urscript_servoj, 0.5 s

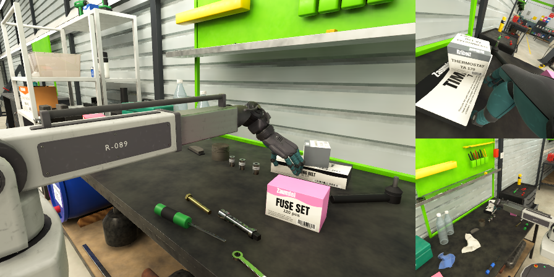R joints 2 91 194 -37 -69 95, 821 -126 44, 36 3 -93, 11 -99 1, 70, tips 15 4 122, 21 90 123, 4 90 122, -12 90 119, -28 91 104. Torso joints 577. Camera 57 -511 344, 67 70 -24, 72 -69 0
servoj([0.0359, 1.5953, 0.194, -0.6403, -1.2068, 1.6615])
rq_move(62)
set_thumb([0.015, 0.004, 0.122])
set_index([0.021, 0.090, 0.123])
set_middle([0.004, 0.090, 0.122])
set_ring([-0.012, 0.090, 0.119])
set_little([-0.028, 0.091, 0.104])
set_torso([0.577])

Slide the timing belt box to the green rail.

servoj([-0.0278, 1.5898, 0.284, -0.7295, -1.3971, 1.9690])
rq_move(64)
set_thumb([0.017, 0.005, 0.123])
set_index([0.022, 0.090, 0.123])
set_middle([0.004, 0.090, 0.123])
set_ring([-0.012, 0.091, 0.119])
